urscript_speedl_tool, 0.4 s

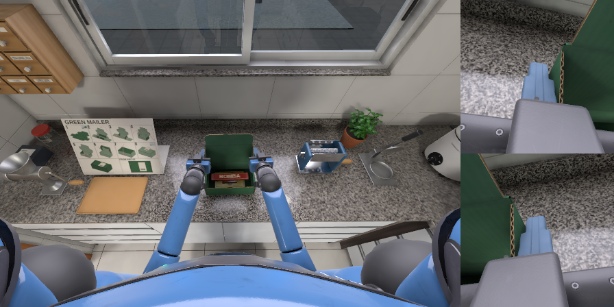R 115 682 480, -13 38 92, 99 4 13, 0. L -125 682 471, 7 37 93, 100 -4 -6, 0. Base. Head -1 56. Camera 850, 0 82 57, 100 0 0

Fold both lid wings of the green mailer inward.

speedl(in_tool([-0.028, -0.011, -0.034, 0.06, 0.01, -0.01]), a=5) # right
rq_move(255) # right
speedl(in_tool([-0.028, 0.011, -0.033, -0.07, 0.00, 0.01]), a=5) # left
rq_move(255) # left
set_base([0.000, 0.000, 0.000])
set_head([0.00, 0.00])
